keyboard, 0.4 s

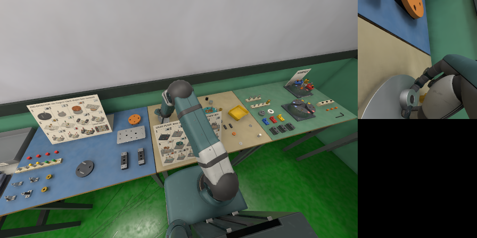R -140 789 634, 22 90 37, -84 -1 54, 14, tips 15 25 124, 20 65 125, 6 44 63. Base. Camera 818, 0 80 60, 100 0 0

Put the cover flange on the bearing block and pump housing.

> d4 w2 k9 e13 j7 x14 thumb 1 1 0 middle 0 1 -1
